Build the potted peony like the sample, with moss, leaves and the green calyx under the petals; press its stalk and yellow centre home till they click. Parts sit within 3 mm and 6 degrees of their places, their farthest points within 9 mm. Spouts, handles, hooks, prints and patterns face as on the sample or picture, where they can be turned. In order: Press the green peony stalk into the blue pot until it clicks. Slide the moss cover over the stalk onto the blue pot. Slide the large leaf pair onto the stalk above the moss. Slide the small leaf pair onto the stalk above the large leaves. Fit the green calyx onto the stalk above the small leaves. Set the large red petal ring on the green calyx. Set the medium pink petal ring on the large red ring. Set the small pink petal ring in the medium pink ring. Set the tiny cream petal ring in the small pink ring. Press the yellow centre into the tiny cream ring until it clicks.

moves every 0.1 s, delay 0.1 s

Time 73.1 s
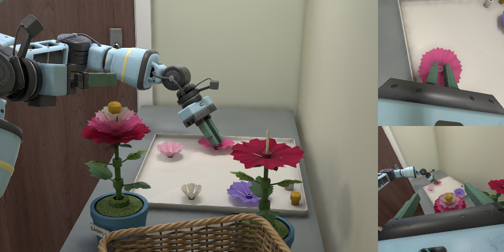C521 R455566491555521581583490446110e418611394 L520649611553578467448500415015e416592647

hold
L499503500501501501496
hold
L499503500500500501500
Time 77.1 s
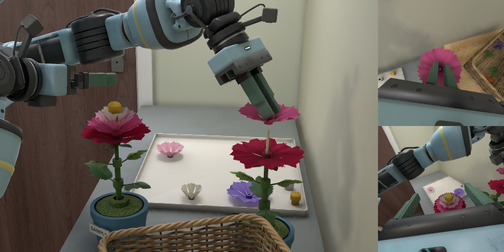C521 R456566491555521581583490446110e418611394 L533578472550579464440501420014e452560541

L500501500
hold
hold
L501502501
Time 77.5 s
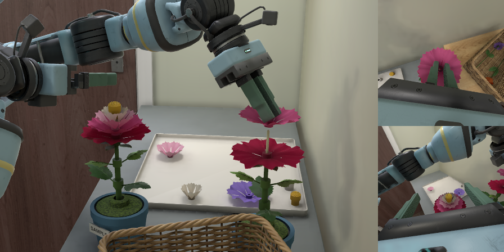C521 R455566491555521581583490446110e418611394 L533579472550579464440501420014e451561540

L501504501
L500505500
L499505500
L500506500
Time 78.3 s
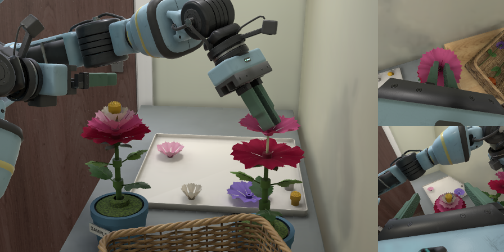C521 R456566491555521581583490446110e418611394 L533583472550579464441501420014e453563544

L500506500
L500506500
L500505500
L500505500
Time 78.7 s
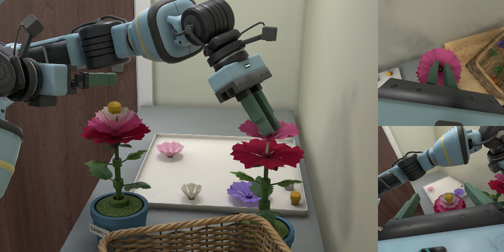C521 R456566491555521581583490446110e418611394 L533586472550579464441501420014e454564545

L500505500
L500506500
L500506500
L500506500
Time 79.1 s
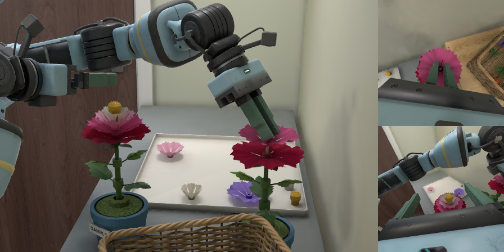C521 R456566491555521581583490446110e418611394 L533588472550579464440501420014e455566546

L500506500
L500506500
L500505500500500500510
L500504500500500500504
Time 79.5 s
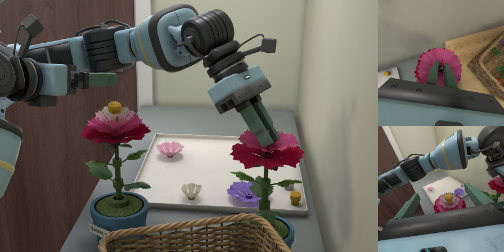C521 R456566491555521581583490446110e418611394 L533590472550579464441501420014e456567547

hold
hold
hold
hold
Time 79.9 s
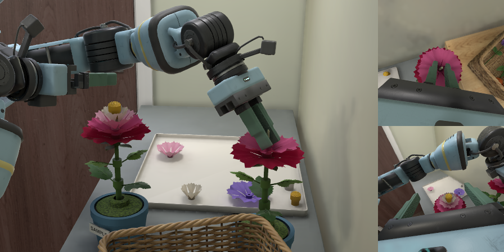C521 R455566491555521581583490446110e418611394 L533591472550579464441501420018e456567548

L498492502
L494484505
L485479513
L477481523500500500540
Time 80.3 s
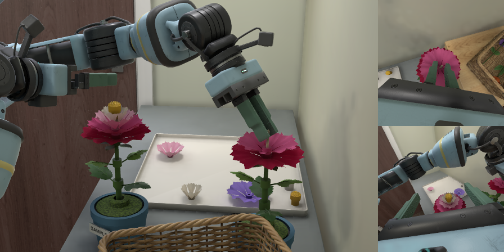C521 R456566491555521581583490446110e418611394 L531587474550579464441501420018e456566549

L476490537500500500540
L478500546500500501540
L481508550500500501540
L482509551500501501537
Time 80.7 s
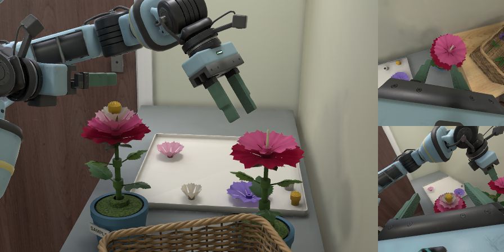C521 R455566491555521581583490446110e418611394 L522584490550579464441501419057e459564572

L483511551
L483512551500499500500
L484516549500496500500e486509551
L484519549500492501500e484508546
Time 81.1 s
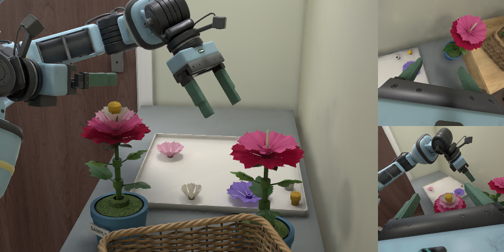C521 R456566491555521581583490446110e418611394 L514588512551578464442501419087e456568596

L484522548500488501500e483509541
L484524548501486501500e482511538
L484524547500484501500e481509534
L485525546500482500500
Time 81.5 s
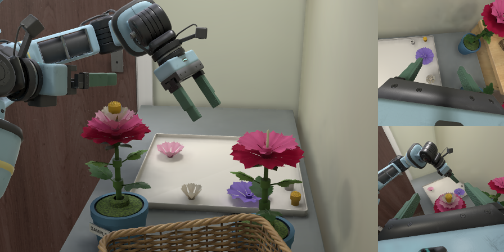C521 R456566491555521581583490446110e418611394 L507598533556579474457501410087e449572615

L485525545501482500500
L486524543501482501500
L486523542500482501500
L486523542500482500500
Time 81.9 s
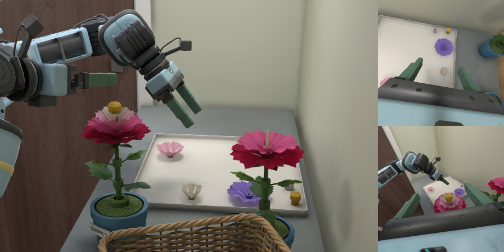C521 R456566491555521581583490446110e418611394 L501609552561579490484500401087e440576628

L485524543500482500500
L485524544500482500500e477507521
L485524545500482500500
L484524546501482500500
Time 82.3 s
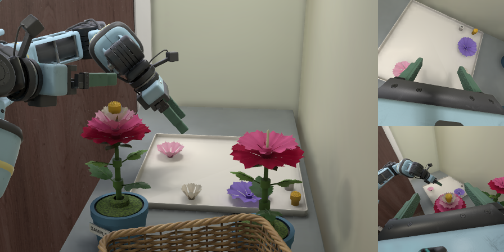C521 R456566491555521581583490446110e418611394 L495619571562578507511500401087e431581637

L484526546501483501500
L484527546500485501500
L486527541500488500500
L488526534500492500500
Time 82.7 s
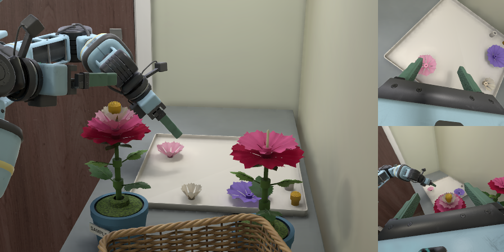C521 R456566491555521581583490446110e418611394 L488630591558578521534500406087e419585646

L492522522500496500500
L496517511
L499510503
hold
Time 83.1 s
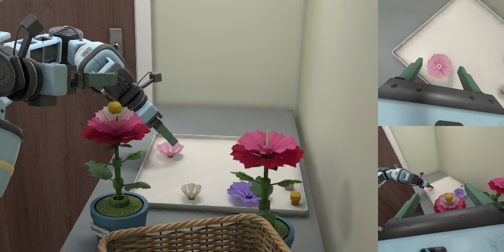C521 R456566491555521581583490446110e418611394 L485639599557578524539500408087e410588650

hold
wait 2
L504506501
L506512503
L505515503
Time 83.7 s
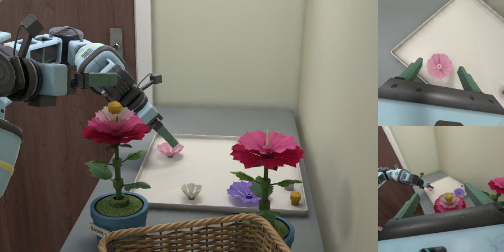C521 R455566491555521581583490446110e418611394 L486640599557578524539500408087e411588650

L503514501
L501509500
L500503500
hold
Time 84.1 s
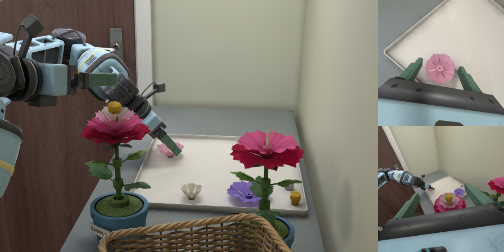C521 R456566491555521581583490446110e418611394 L488646600557578524539500408087e412589649

L500500500500500500497
L500500500500500500496
hold
L500500500500500500497
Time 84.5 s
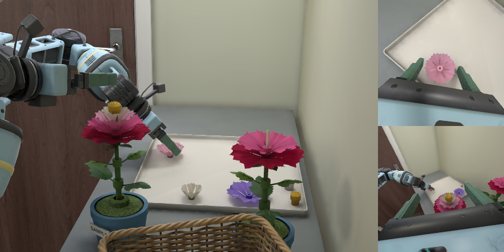C521 R456566491555521581583490446110e418611394 L487646600557578524539500408083e412589649

hold
L500500500500500500497
hold
L500500500500500500497
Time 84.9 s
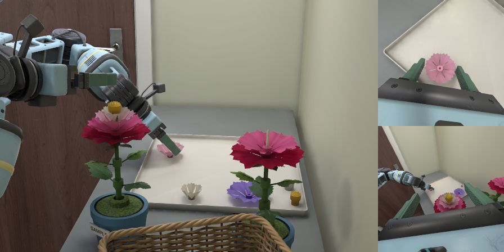C521 R456566491555521581583490446110e418611394 L487646600557578524539500408077e412589649

hold
L500500500500500500497
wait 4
L500491500
L501481498
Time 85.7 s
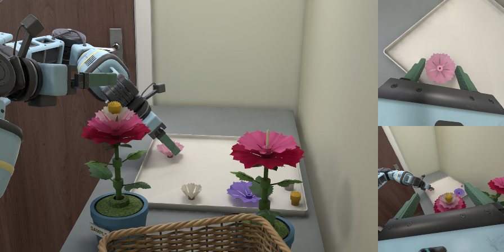C521 R456566491555521581583490446110e418611394 L487646600557578524539500408074e412589649

L503470492500501500500
L506463483500503500500e512488496
L510461473500505500500e522486489
L514463465500507500500e529490484
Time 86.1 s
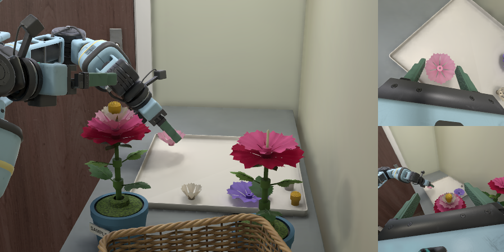C521 R455566491555521581583490446110e418611394 L489634596558578523537499407074e414586648

L516468459500509501500e534490479
L516472456500510500500
L517473454500511500500
L517474454500512500500
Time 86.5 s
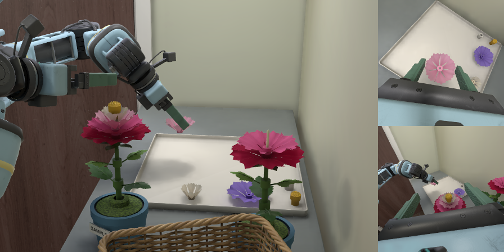C521 R456566491555521581583490446110e418611394 L495619580560578516525500403074e427582640

L517474453500513500500
L517474454500513499500e526486473
Re499499499 L517475454500513499500e523484471
L517474453500514500500
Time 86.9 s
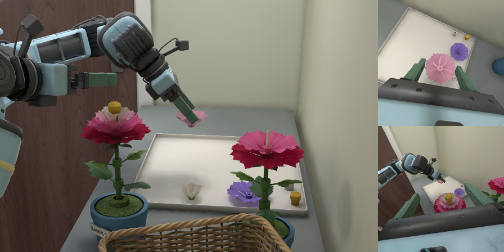C521 R456566491555521581583490446110e418611394 L502608559562579505507501400074e440577628

L517475453500514500500
L517473453499514499500
L516475454500514500500
L517474454500514500500
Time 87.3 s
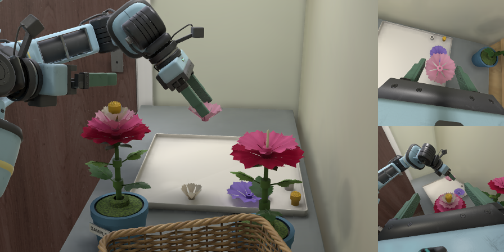C521 R456566491555521581583490446110e418611394 L509597539561579492486501401074e449571614

L517474454500514500500e513487464
L517475453499513499500e511486462
L517476453499513499500e510488459
L517477453500512500500e508488455
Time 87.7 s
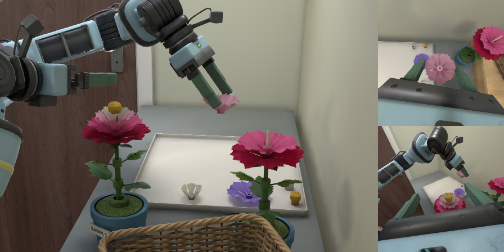C521 R456566491555521581583490446110e418611394 L517586519558579480466501406074e455565598

L517479452500511500500
L517481451500511499500
L517485453500509499500
L517488454499508499500
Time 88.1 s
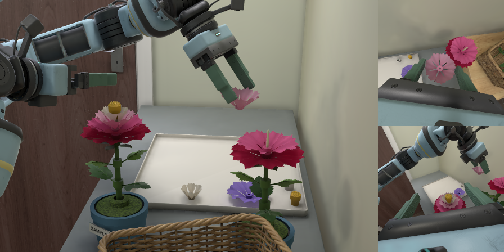C521 R456566491555521581583490445110e418611394 L524577498553579470450501413074e458561577

L515494459499506499500
L513499466500504499500
L512502471500503500500
L509505478
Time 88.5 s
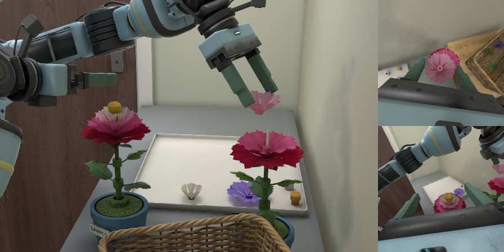C521 R456566491555521581583490446110e418611394 L530573480550579465442501419074e455559553

L506508485500500499500
L504506494
L502503499
hold
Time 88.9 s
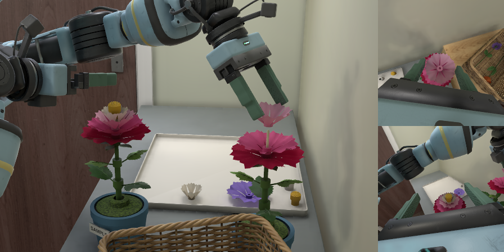C521 R456566491555521581583490446110e418611394 L533576472550579464440501420074e450559540

hold
hold
L500502500
L500505500
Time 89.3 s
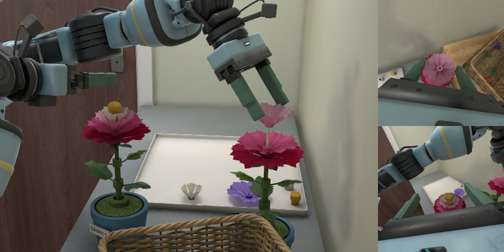C521 R456566491555521581583490446110e418611394 L533576472550579464441501420074e451559540

L500506500
L500506500
L500505500
L500505501
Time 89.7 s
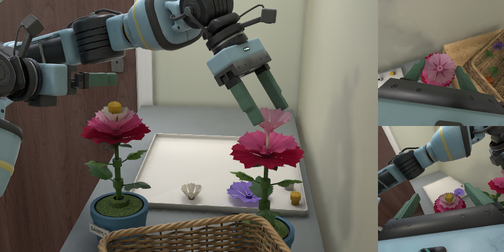C521 R456566491555521581583490446110e418611394 L533578472550579464441501420074e452561542

L500505500
L501506500
L500506500
L500505500
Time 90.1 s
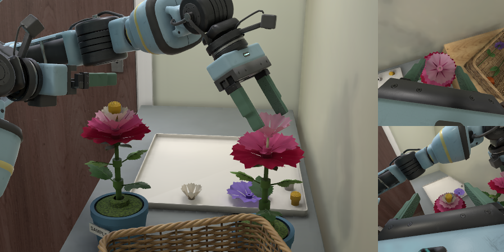C521 R455566491555521581583490446110e418611394 L533581473550579464441501420074e453562544

L500505500
L500506500
L500506500
L500505500
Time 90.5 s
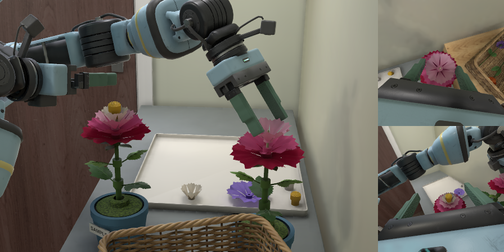C521 R456566491555521581583490446110e418611394 L533583473550579464441501420074e454563545

L500505500
L500505500500500500509
L500504500
hold
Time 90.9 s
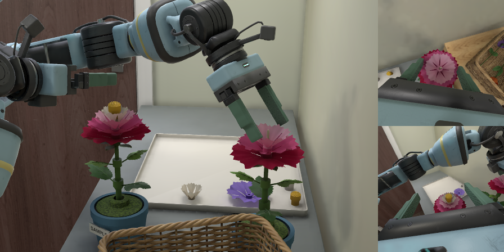C521 R456566491555521581583490446110e418611394 L533585473550579464441501420083e455565547

hold
hold
L500491501
L498482503
L491479514
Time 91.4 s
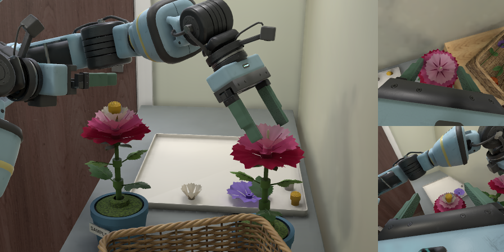C521 R456566491555521581583490446110e418611394 L533584473550579464441501420083e455564546

L484482527500500500497
L481492538
L478502540500501501497
L476508541
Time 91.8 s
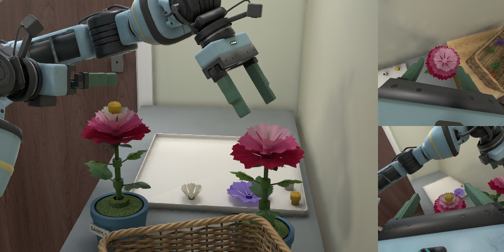C521 R455566491555521581583490446110e418611394 L527577483551578464441501419080e458561562

L473510544500500501497
L473516546
L475523545500500501497
L478531541500499501500
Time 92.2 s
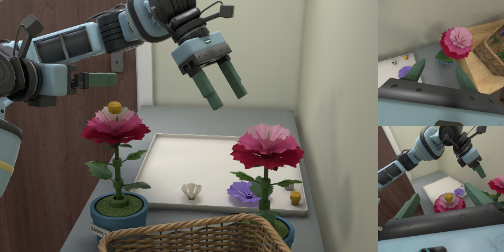C521 R455566491555521581583490446110e418611394 L516582502550579464441501419074e458565588

L481537537500498501497
L483542534500497501500
L486545531500495500497e487519534
L488547529500495500500
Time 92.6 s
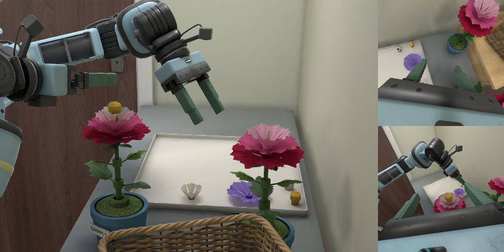C521 R456566491555521581583490446110e418611394 L508597518551579465443501418068e454574607

L488547528500495501497
L488548528500494501500
L489547527500495500500
L490546525501496500500
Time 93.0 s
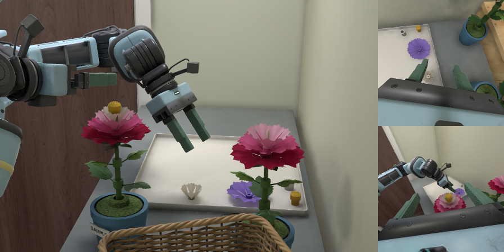C521 R456566491555521581583490446110e418611394 L503617530554578469450500413062e447584620

L491543522501496500500e486516517
L494535515e490510512
L497526508
L499515503
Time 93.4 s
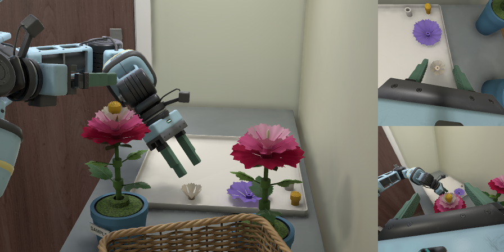C521 R456566491555521581583490446110e418611394 L499635540555579472455501411062e441591627

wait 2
L500500500
hold
L501501500
L503507499
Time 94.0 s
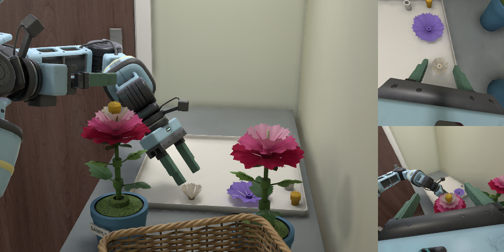C521 R456566491555521581583490446110e418611394 L499639540555579472455501411062e441593628

L505513497
L504516498
L502514499
L501508499
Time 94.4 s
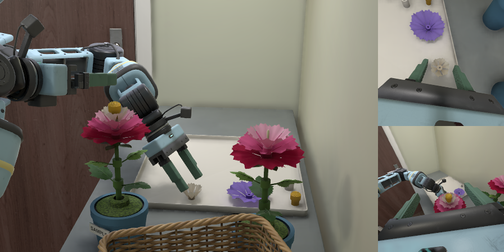C521 R456566491555521581583490446110e418611394 L501644540555579473455501411062e441595627

hold
hold
L500500501500500500497
L500500501500500500496
